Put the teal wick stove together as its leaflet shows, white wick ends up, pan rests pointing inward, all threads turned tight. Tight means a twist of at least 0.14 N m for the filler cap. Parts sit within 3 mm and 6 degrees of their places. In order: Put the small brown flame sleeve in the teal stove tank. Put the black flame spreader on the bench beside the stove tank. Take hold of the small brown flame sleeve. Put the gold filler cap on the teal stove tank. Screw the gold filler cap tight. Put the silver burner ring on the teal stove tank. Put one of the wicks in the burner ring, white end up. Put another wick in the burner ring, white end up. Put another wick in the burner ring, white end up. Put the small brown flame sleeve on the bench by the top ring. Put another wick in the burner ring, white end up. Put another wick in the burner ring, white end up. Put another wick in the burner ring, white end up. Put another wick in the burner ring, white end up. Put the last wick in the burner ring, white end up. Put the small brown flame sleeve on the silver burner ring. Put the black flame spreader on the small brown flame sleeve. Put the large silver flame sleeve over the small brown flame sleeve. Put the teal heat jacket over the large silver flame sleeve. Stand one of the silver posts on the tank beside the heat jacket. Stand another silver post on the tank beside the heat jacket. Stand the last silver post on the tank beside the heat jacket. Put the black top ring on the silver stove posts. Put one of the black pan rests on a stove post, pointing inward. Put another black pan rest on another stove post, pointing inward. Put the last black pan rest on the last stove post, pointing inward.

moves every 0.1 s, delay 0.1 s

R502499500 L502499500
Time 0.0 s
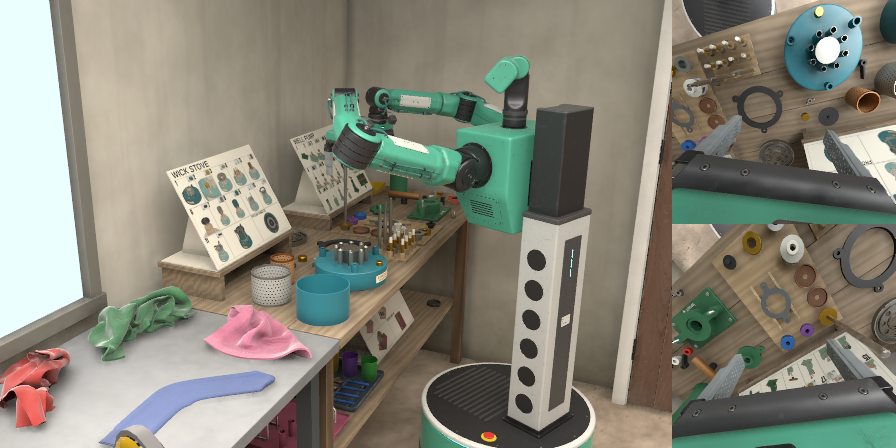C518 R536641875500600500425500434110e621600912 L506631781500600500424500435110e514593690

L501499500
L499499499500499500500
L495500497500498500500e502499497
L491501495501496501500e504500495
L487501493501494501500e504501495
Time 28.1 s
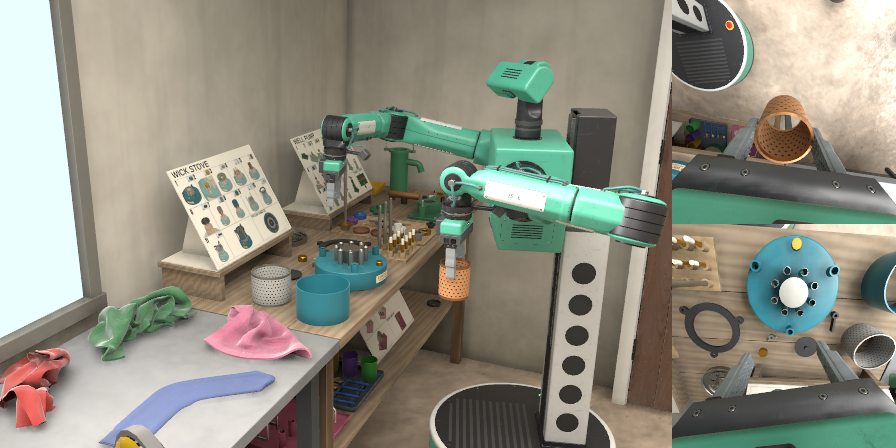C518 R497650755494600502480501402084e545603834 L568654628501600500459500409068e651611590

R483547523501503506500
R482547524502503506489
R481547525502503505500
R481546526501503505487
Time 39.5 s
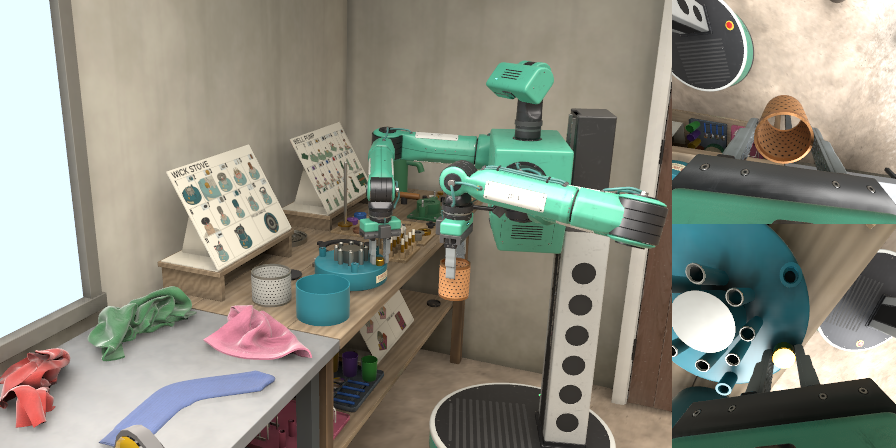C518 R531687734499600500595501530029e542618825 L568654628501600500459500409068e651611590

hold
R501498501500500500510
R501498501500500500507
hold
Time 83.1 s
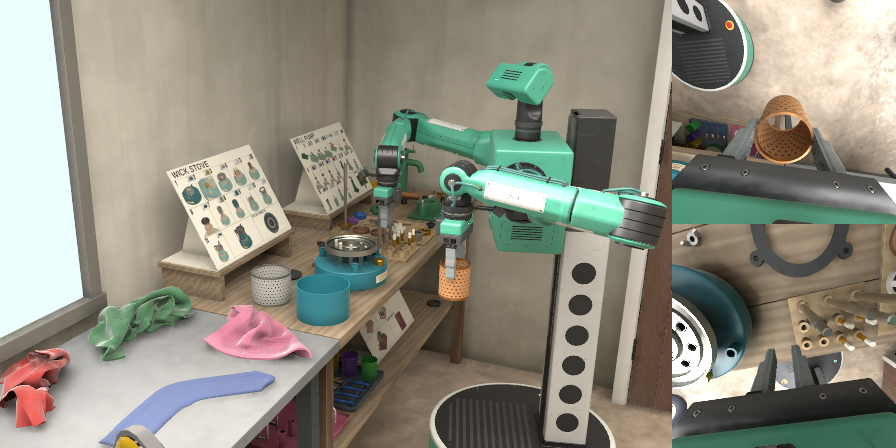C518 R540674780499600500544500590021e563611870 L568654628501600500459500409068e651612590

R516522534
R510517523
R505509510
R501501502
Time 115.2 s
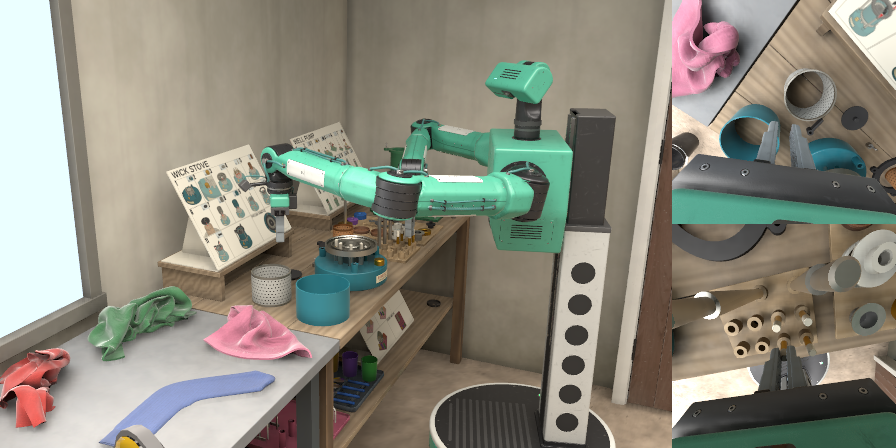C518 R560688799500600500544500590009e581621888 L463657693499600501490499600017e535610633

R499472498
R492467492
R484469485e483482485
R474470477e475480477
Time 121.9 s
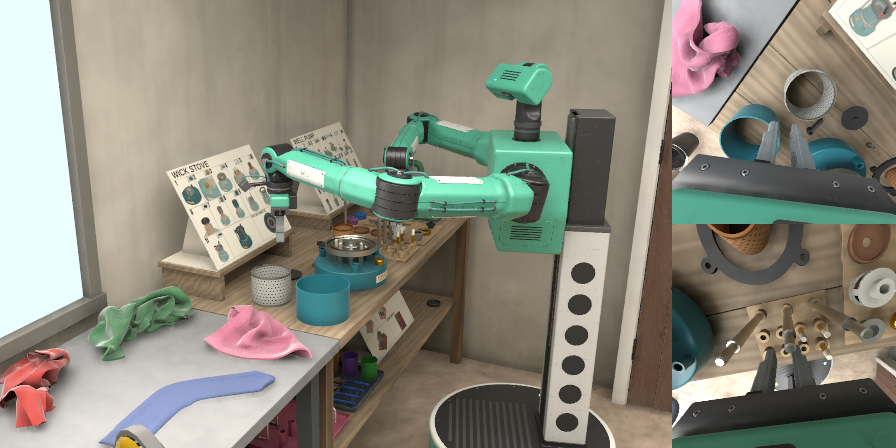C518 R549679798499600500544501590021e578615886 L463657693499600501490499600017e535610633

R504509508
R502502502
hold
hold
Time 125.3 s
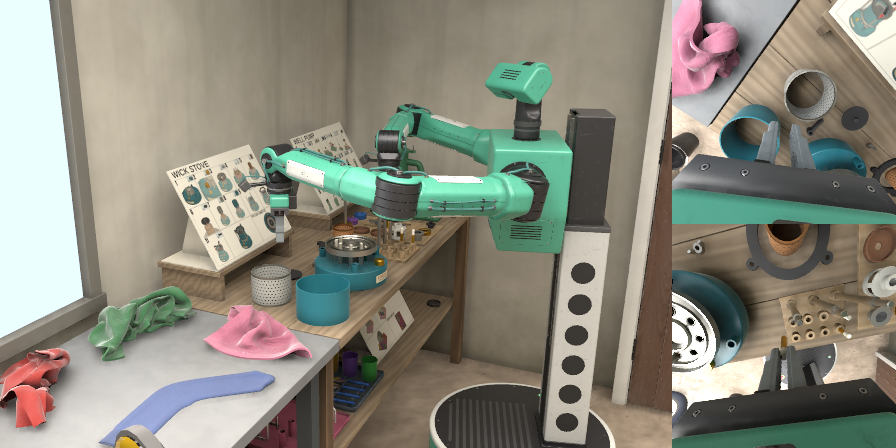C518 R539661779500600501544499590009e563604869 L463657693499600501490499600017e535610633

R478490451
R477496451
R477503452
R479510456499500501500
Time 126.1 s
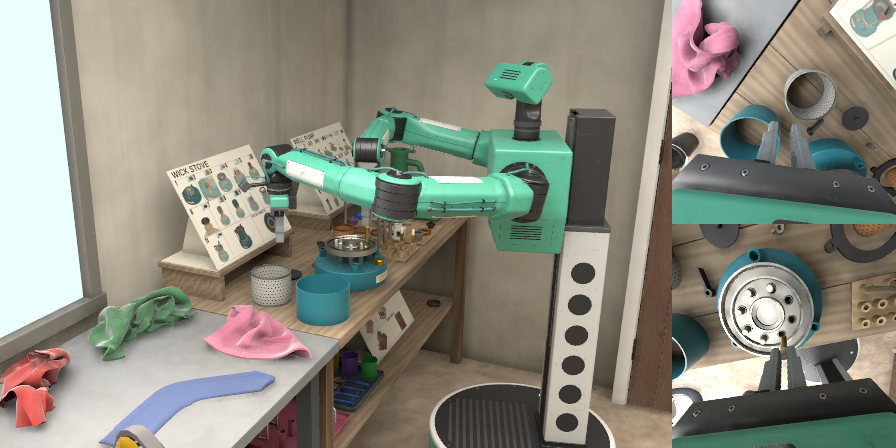C518 R522662743500600500544500590009e545604833 L463657693499600501490499600017e535610633

hold
R501499501
hold
hold
R501499502
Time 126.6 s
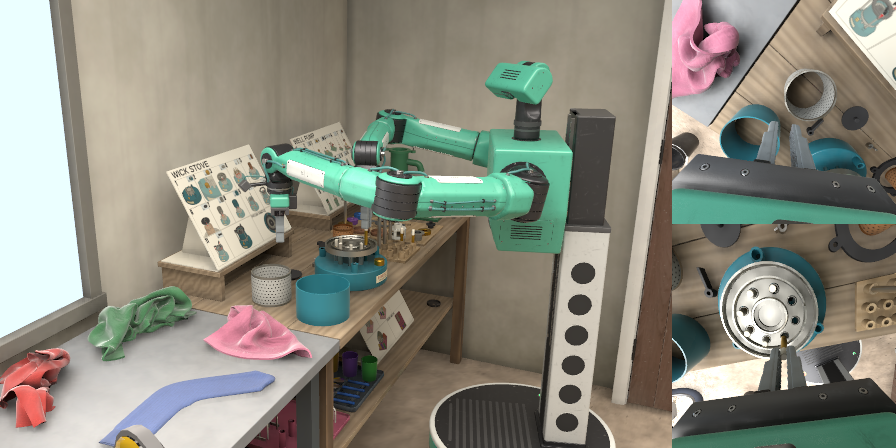C518 R522663742500600500544500590009e545605832 L463657693499600501490499600017e535610633

hold
hold
hold
R501501501
R501502502
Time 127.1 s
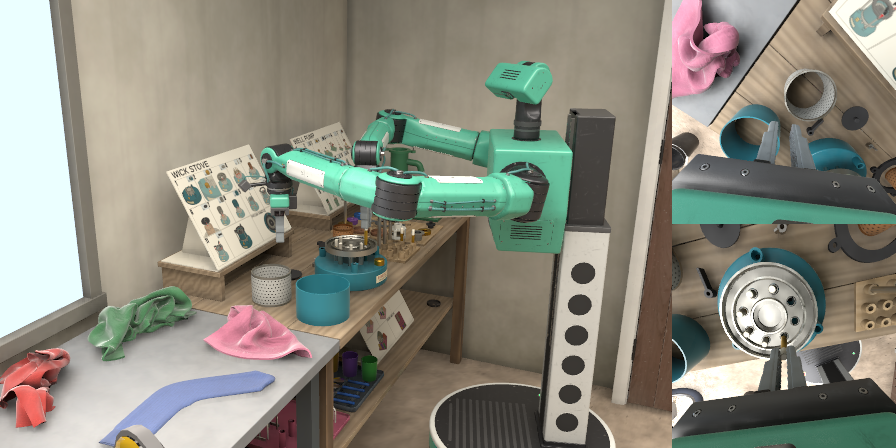C518 R522663743500600500544500590009e545605833 L463657693499600501490499600017e535610633

R501504502
R501507501
R501512501
R501515501
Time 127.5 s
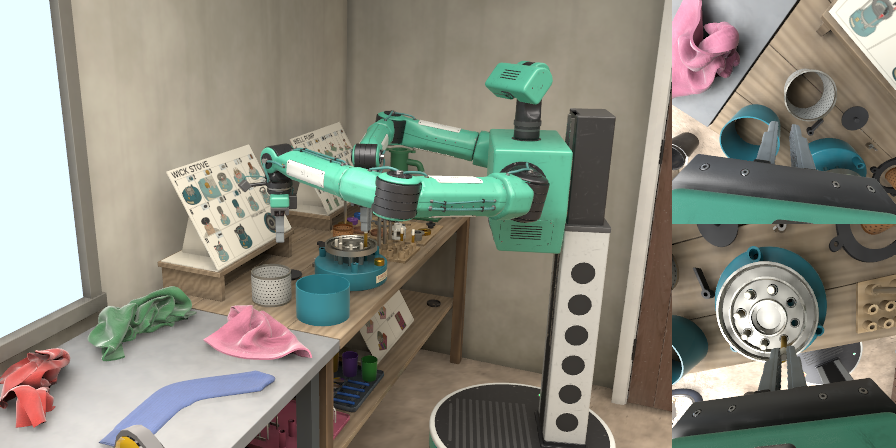C518 R522666743500600500544500590009e545606833 L463657693499600501490499600017e535610633

R501517501
R502517501
R501513501
R501509501
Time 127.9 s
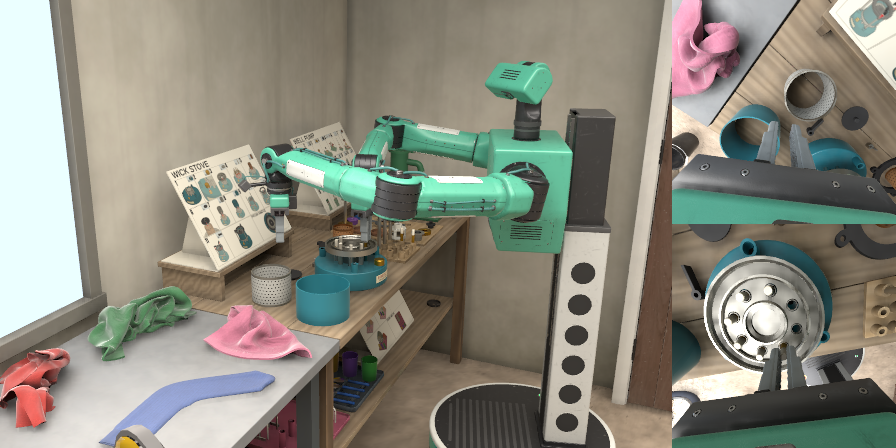C518 R522674743500600500544500590009e544610833 L463657693499600501490499600017e535610633

R501505501
hold
hold
R501500501500500500510
R501500501500500500509
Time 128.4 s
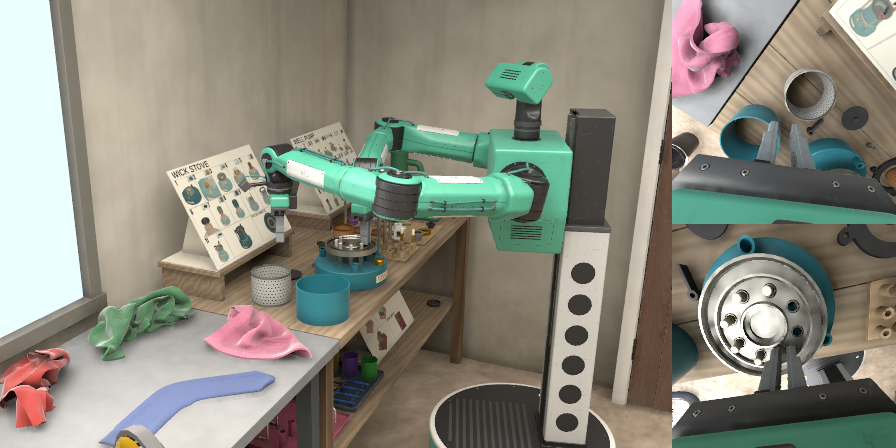C518 R522676743500600500544500590009e544611833 L463657693499600501490499600017e535610633

hold
hold
R502493501
R503483503
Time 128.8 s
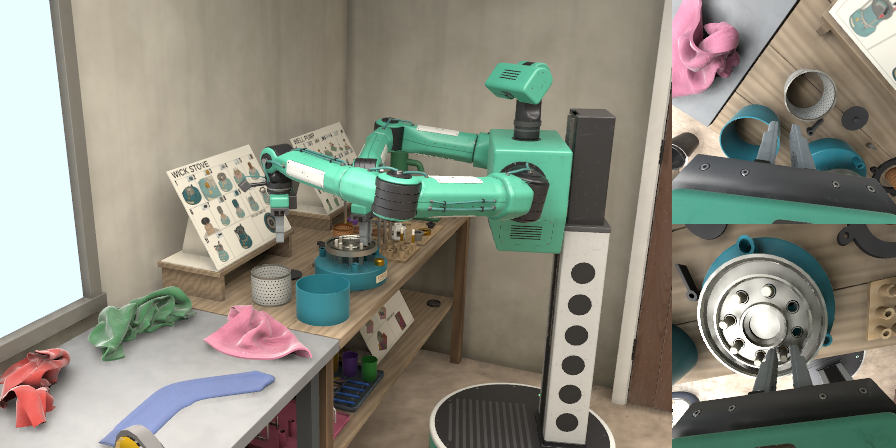C518 R522676743500600500544500590018e544612833 L463657693499600501490499600017e535610633

R508479511
R515484522
R522492533
R528499541
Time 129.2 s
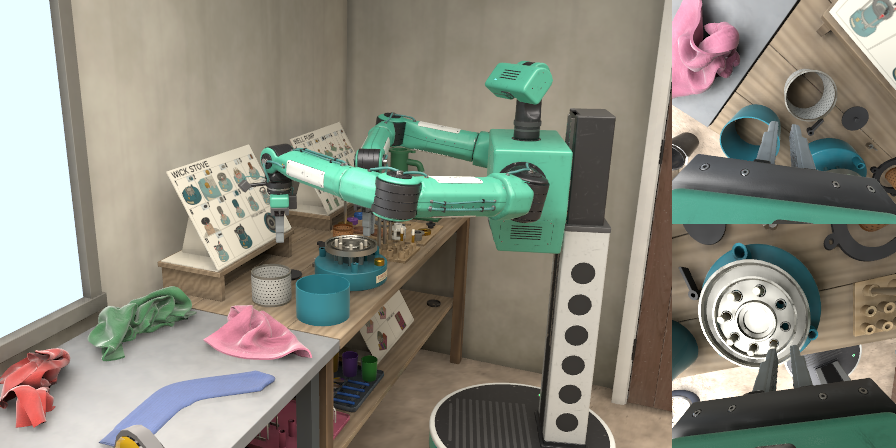C518 R525669748500600500544500590018e546608838 L463657693499600501490499600017e535610633

R530503545500500500500e521498545
R531506546
R531508546500500500503
R531511546
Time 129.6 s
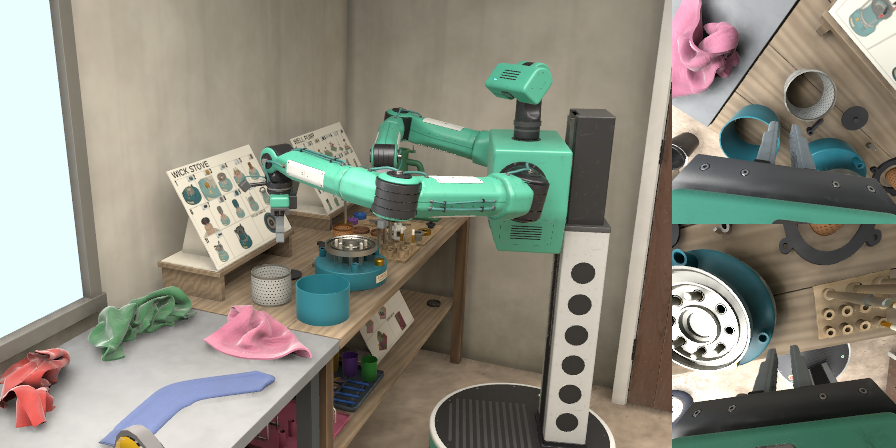C518 R537670767499600499544501590018e555607858 L463657693499600501490499600017e535610633

R531512546
R531513545
R531514545
R530515545e543510538
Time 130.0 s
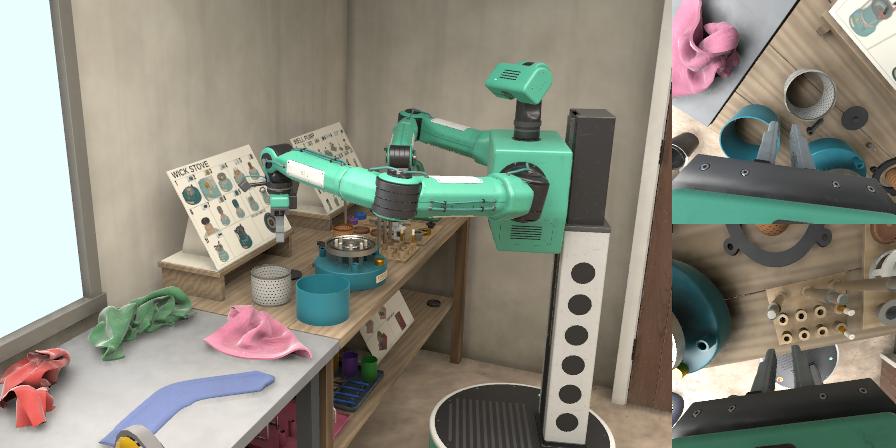C518 R550676787499600499544501590021e569611877 L463657693499600501490499600017e535610633

R528515542501500500500e543507533
R524514536
R517510525
R508504511
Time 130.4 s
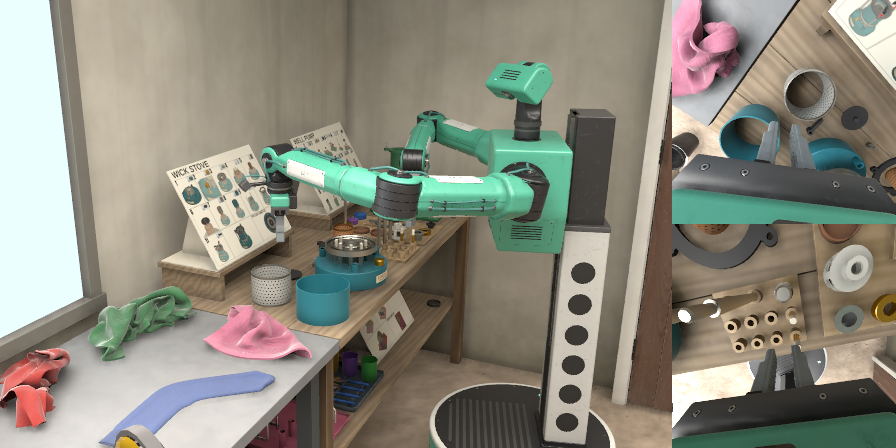C518 R562682805499600499544501590021e588615893 L463657693499600501490499600017e535610633

hold
hold
hold
hold
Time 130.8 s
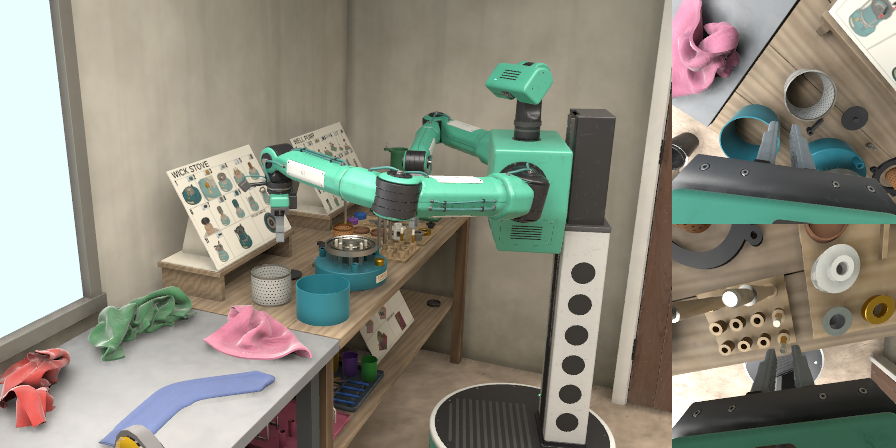C518 R563684807499600500544501590021e592616895 L463657693499600501490499600017e535610633

hold
R501499499
hold
hold
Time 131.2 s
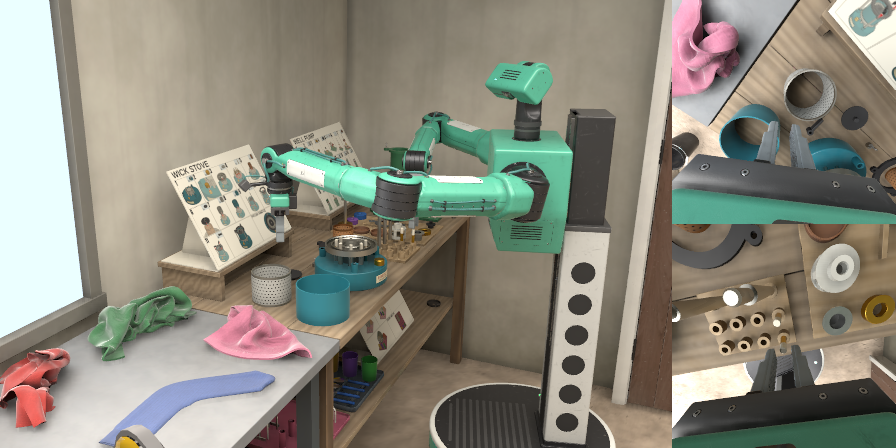C518 R563684807499600500544501590021e592616895 L463657693499600501490499600017e535610633

hold
R501508499
R501516499
R501513500500500499500
R501504500
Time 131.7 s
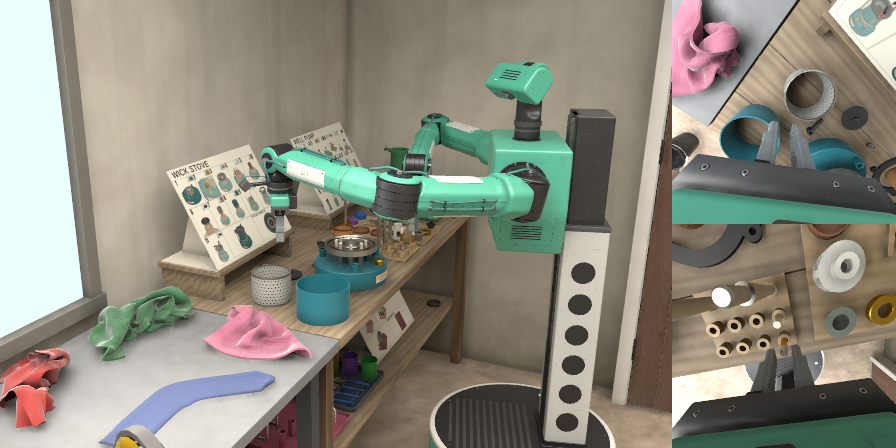C518 R563687807500600500544500590021e591618895 L463657693499600501490499600017e535610633

hold
R501499499500500501479
hold
R501499500
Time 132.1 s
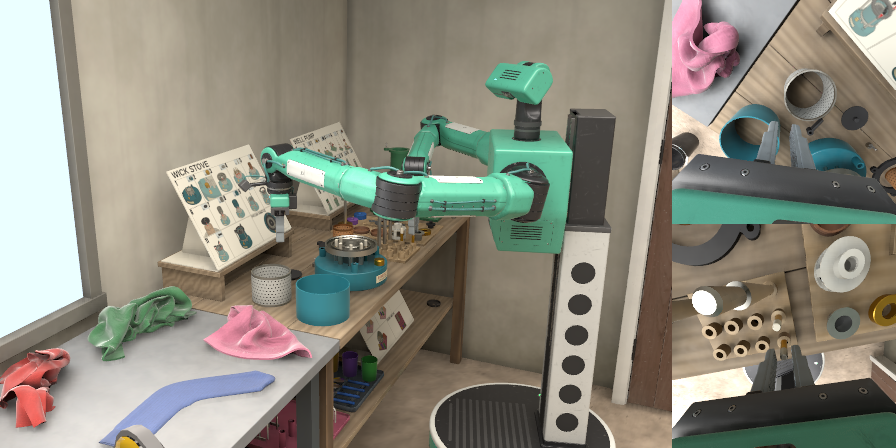C518 R563688807500600500544500590017e590619894 L463657693499600501490499600017e535610633

hold
hold
hold
R501485500
R499471498
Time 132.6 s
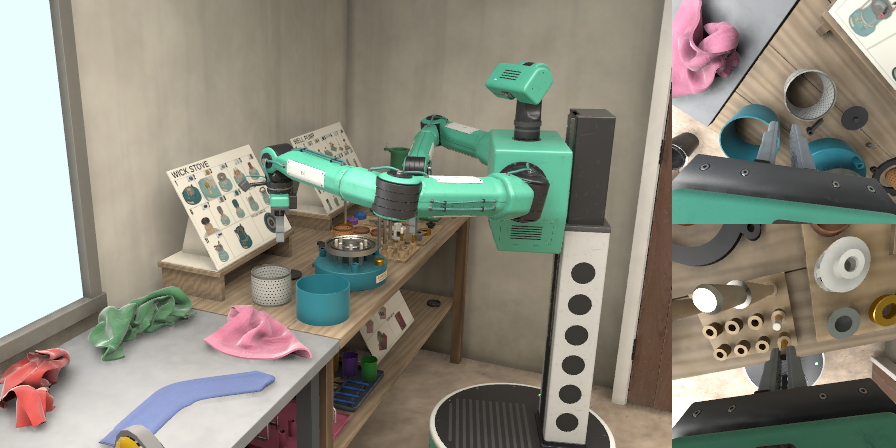C518 R564688807500600500544500590009e590619895 L463657693499600501490499600017e535610633

R492466491
R485467483e479480485
R477468476e471478478
R471470471e466480472
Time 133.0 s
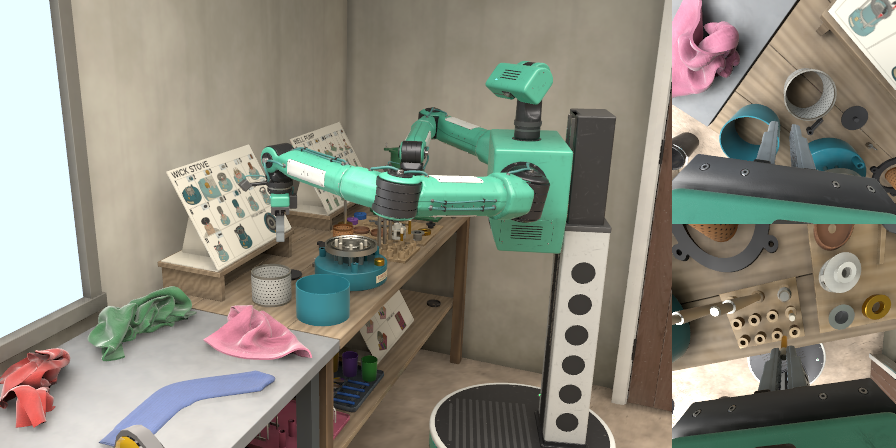C518 R559673802500600500544500590009e587612892 L463657693499600501490499600017e535610633

R468472467
R467475466
R466479465
R465482464
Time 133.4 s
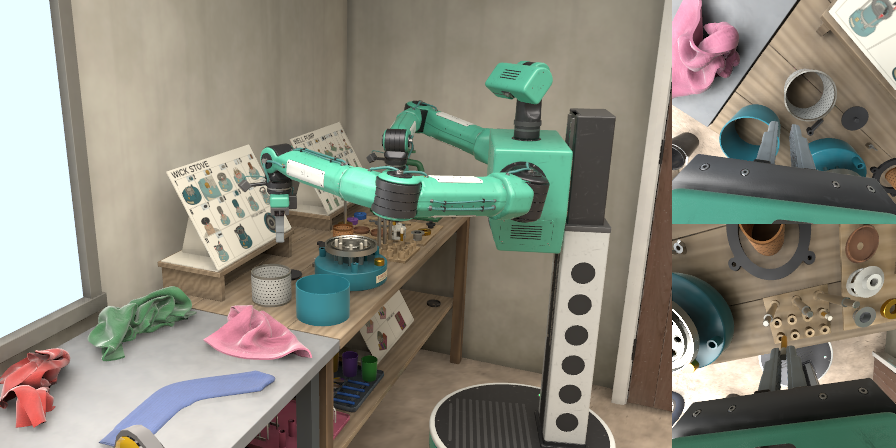C518 R544662788500600500544500590009e572604878 L463657693499600501490499600017e535610633

R465486464
R465490464
R464495463e474497459
R464500463e476499458
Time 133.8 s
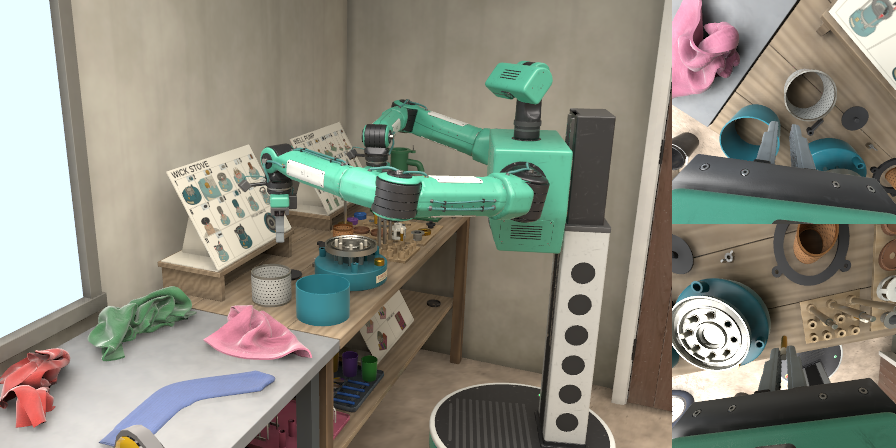C518 R528656771500600500544500590009e559601861 L463657693499600501490499600017e535610633

R465506465
R469511469
R477515478
R487516488
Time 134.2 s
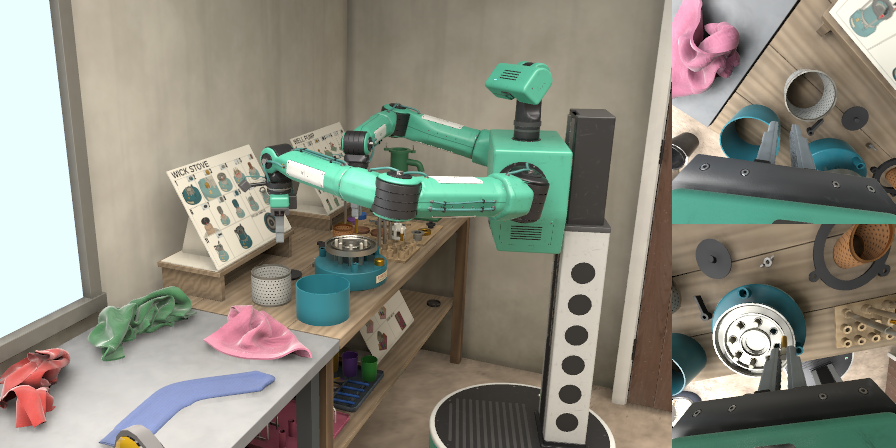C518 R514660756500600500544500590009e549601844 L463657693499600501490499600017e535610633

R496510496
R500503500
hold
hold
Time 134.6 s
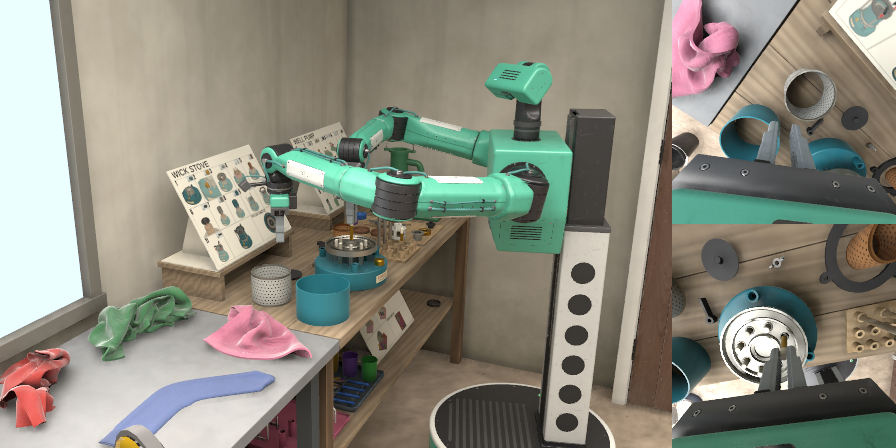C518 R511663754500600500544500590009e547604840 L463657693499600501490499600017e535610633

hold
hold
hold
R501499502
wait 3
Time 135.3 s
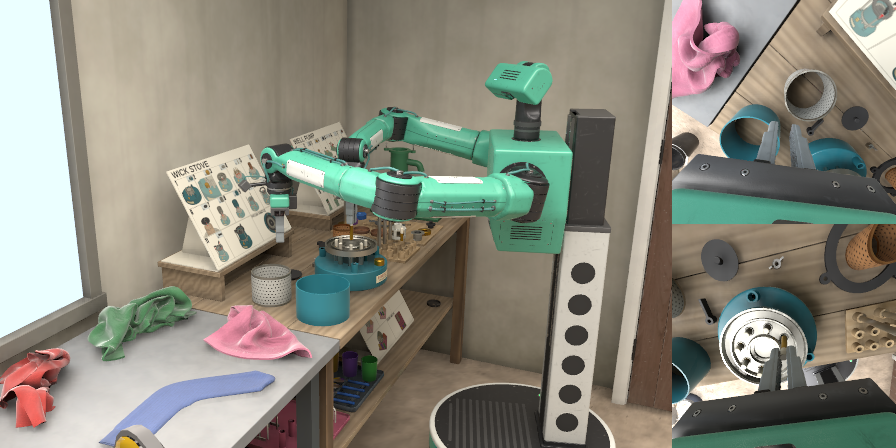C518 R511663754500600500544500590009e547604840 L463657693499600501490499600017e535610633

R502501500
R502502500499500501500
R502504501
R501507501
R501511501
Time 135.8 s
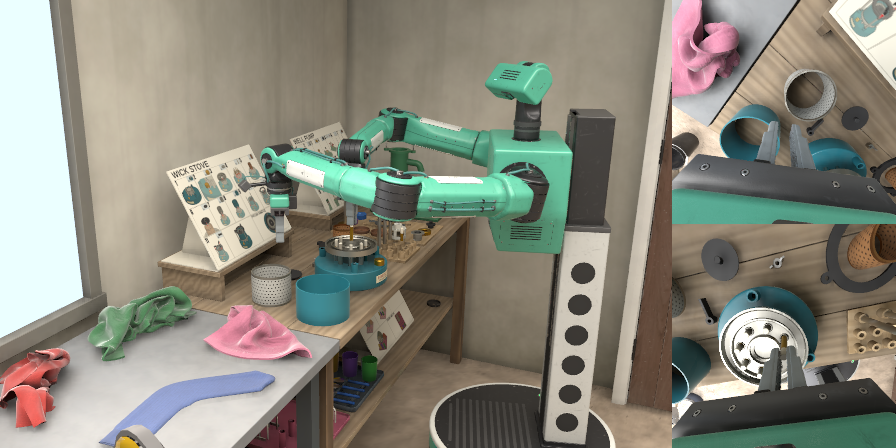C518 R512665754499600499544501590009e547605840 L463657693499600501490499600017e535610633

R501515501
R501517501
R501517501
R501514501
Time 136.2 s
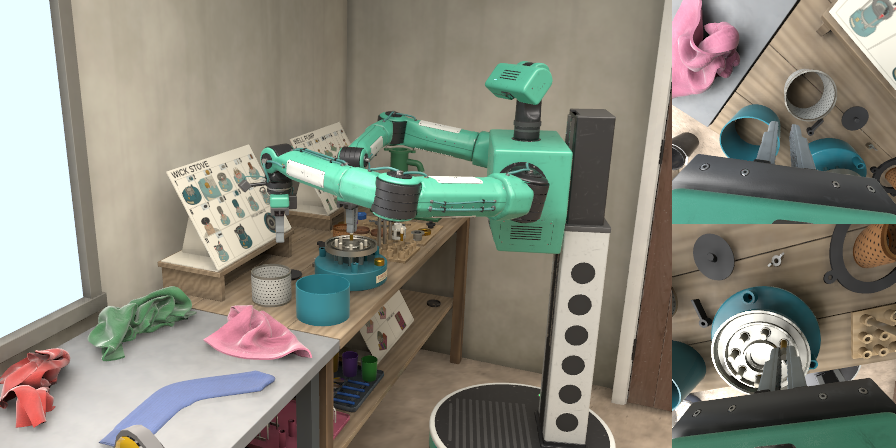C518 R511671754499600499544501590009e547608840 L463657693499600501490499600017e535610633

R501510501
R502504501
hold
R501500501
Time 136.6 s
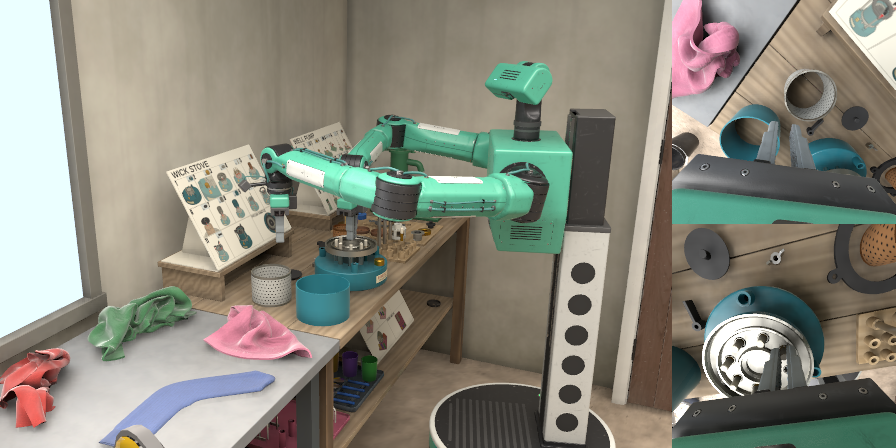C518 R511676754499600499544501590009e546611840 L463657693499600501490499600017e535610633

hold
R501500501500500500510
R501500501500500500509
R501497501
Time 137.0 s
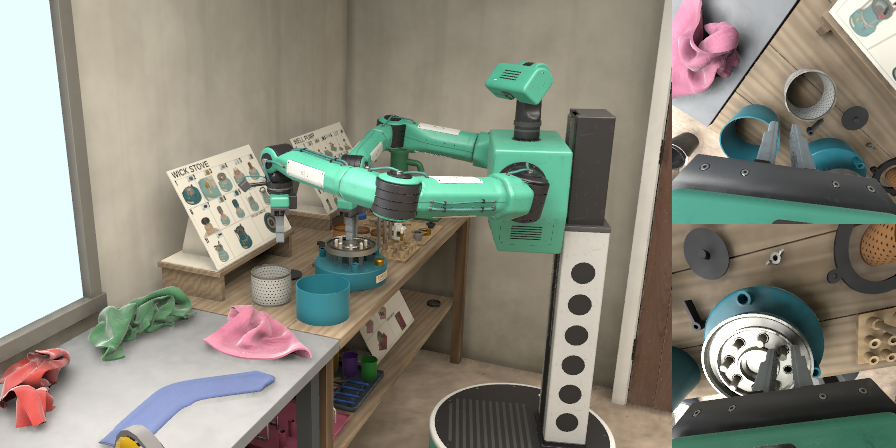C518 R511676754499600499544501590018e546611840 L463657693499600501490499600017e535610633

R503489501
R506480503
R516480510500499500500
R528486519500498500500
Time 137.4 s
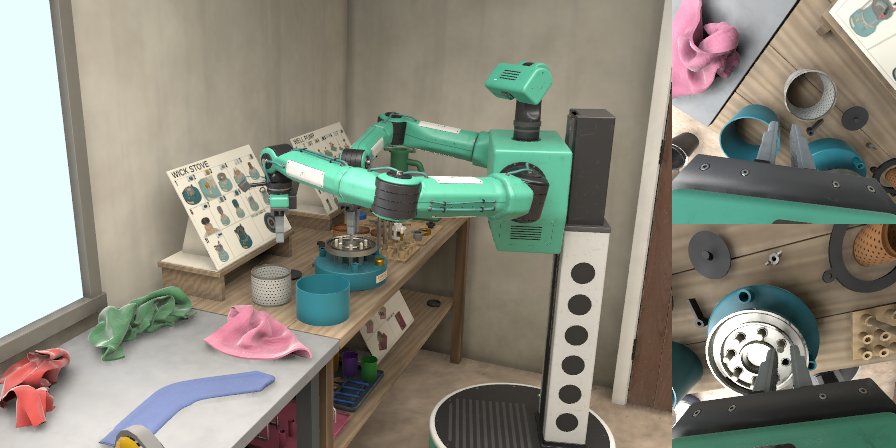C518 R513671755499600499544501590018e547608841 L463657693499600501490499600017e535610633

R537492527500497500500
R541496532500497499500
R541500536500497499500
R539503539500496499503e525501540
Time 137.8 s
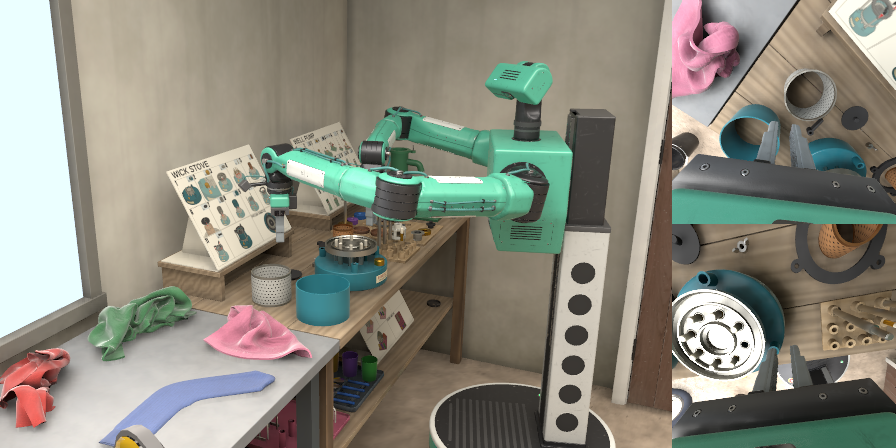C518 R529668767499600499540501591018e553606854 L463657693499600501490499600017e535610633

R537506542501496499500e528501540
R534508544501496500500
R530510545500497500500
R527513547500497499500
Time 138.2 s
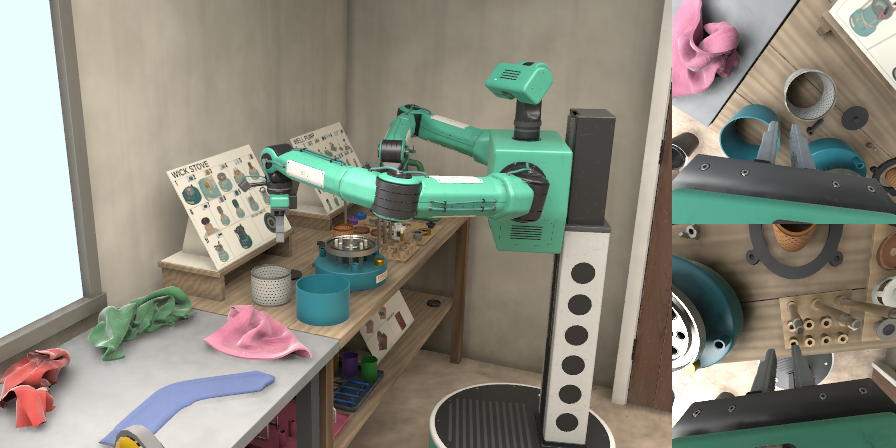C518 R544671785499600499535501594021e566606873 L463657693499600501490499600017e535610633

R524517548501497499500
R520520545501497499500
R515522539e537513527
R511521530500498500500
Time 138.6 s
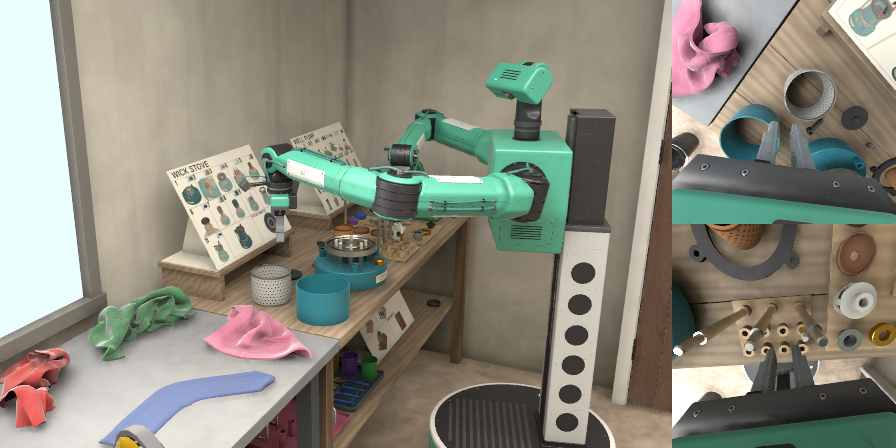C518 R553679805500600500531500595021e584613890 L463657693499600501490499600017e535610633

R506513517
hold
R501499500501500500500
hold
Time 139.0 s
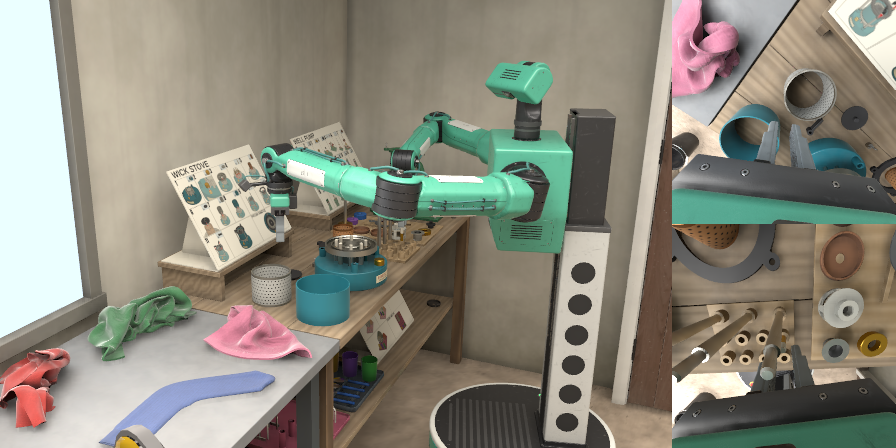C518 R555684812500600499530501595021e593616896 L463657693499600501490499600017e535610633

R501500500
R500508500
R500515499
R501511499
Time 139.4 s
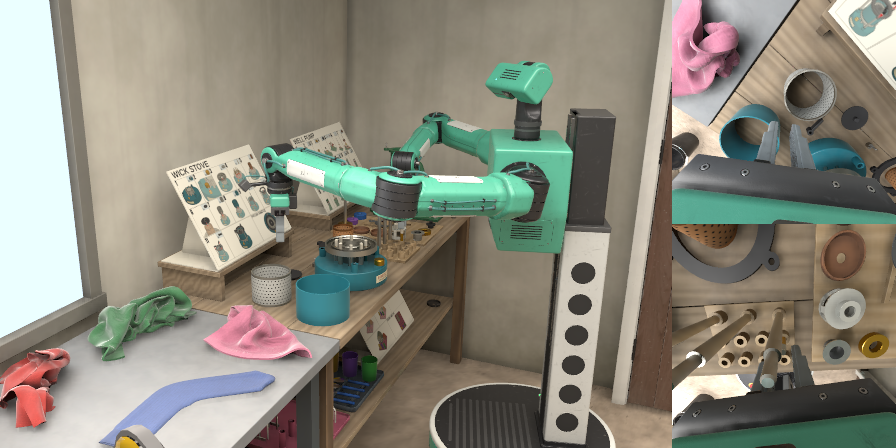C518 R555686811500600500530500595021e592617895 L463657693499600501490499600017e535610633

hold
R501500500
R501499500500500500479
hold
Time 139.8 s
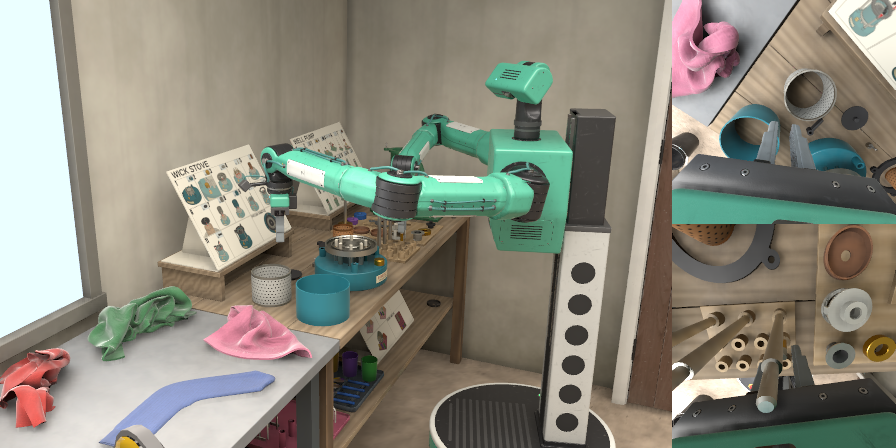C518 R554688811500600500530500595020e591618895 L463657693499600501490499600017e535610633

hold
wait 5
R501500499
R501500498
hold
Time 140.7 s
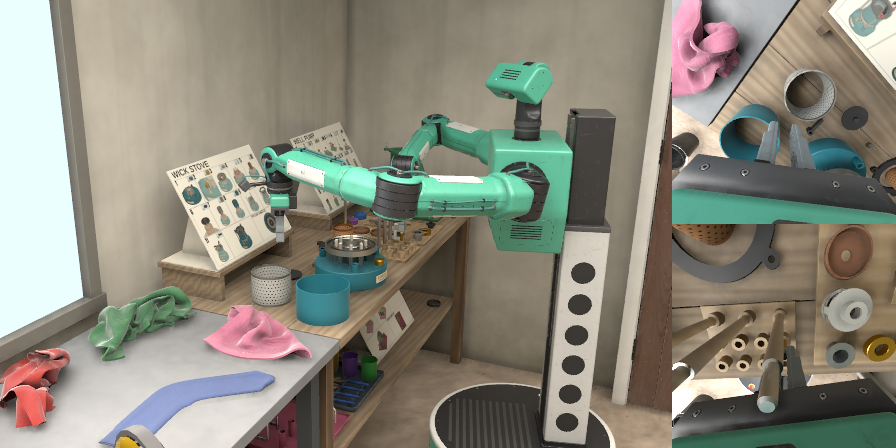C518 R554688811500600500530500595008e591618895 L463657693499600501490499600017e535610633

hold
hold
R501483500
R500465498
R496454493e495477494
